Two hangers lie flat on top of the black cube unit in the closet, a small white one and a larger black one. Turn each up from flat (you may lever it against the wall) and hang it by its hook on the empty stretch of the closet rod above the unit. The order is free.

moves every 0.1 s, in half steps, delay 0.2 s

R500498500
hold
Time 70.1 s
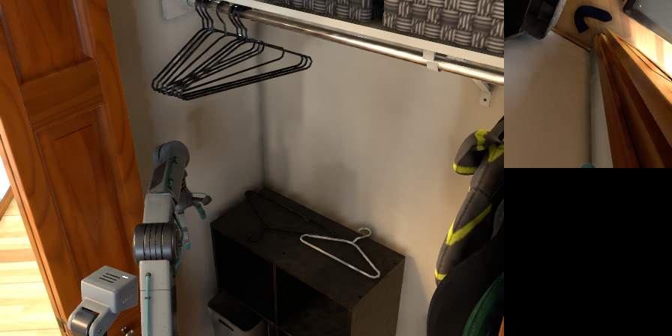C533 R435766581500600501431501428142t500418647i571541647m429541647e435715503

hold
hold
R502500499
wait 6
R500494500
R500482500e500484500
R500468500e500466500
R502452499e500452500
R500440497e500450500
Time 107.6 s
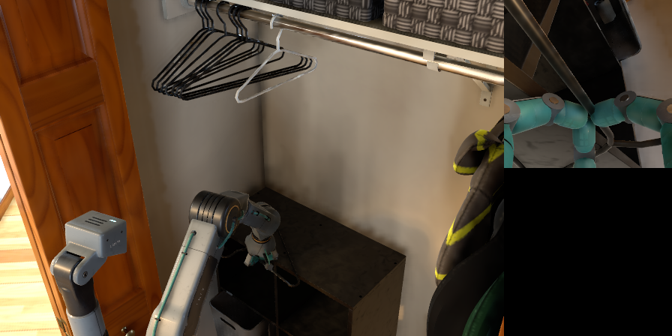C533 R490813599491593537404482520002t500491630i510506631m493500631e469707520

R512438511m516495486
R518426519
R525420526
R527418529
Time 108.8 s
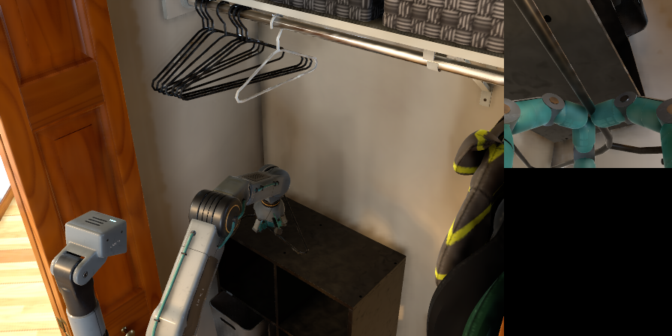C533 R498786607490593537404482520002t500491630i509506631m493500631e469704517

R497486500e500488500
R499470498e500472500
R499452498e502456499
R499442498e500448497
R500438500m517495486e500446497
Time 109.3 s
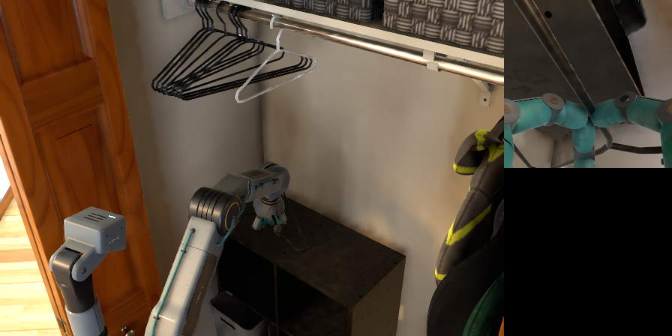C533 R498781607490592537404482520002t500491630i509506631m493500631e469700517

R500442500e502448499
R500452500e501450502
R499468498e501458502
hold
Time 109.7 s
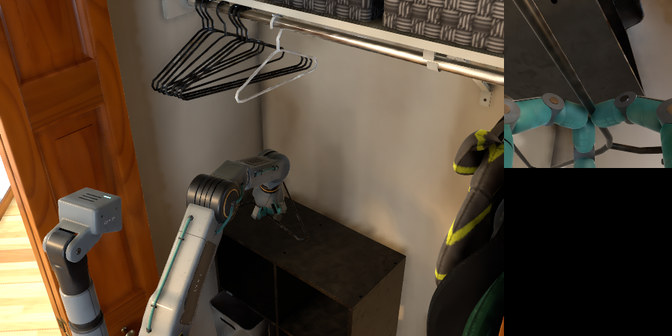C533 R498771607490592537404482520002t500491630i510506631m493500631e469691517

hold
hold
hold
hold
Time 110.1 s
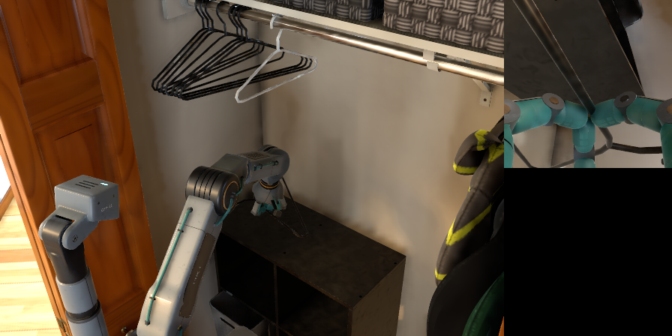C533 R498770607490593537404482520002t500491630i510506631m493500631e469688517

Rm517496486
R502478496503500503500
R504446492506502508500i485489487
R511418485511506517500
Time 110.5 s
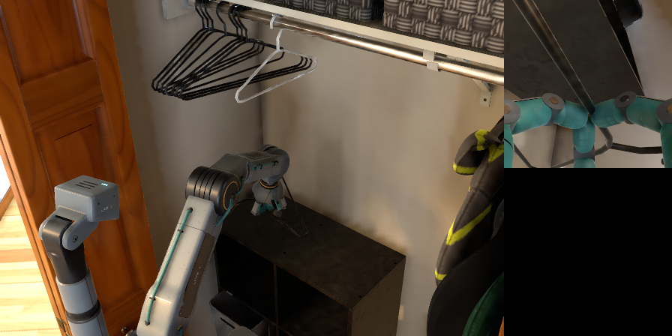C533 R498768607489592537404481520002t500491630i510506631m493500631e469688517

R516412479516510526500
R518416475518512532500
R518426472521512535500
R520430471521512537500
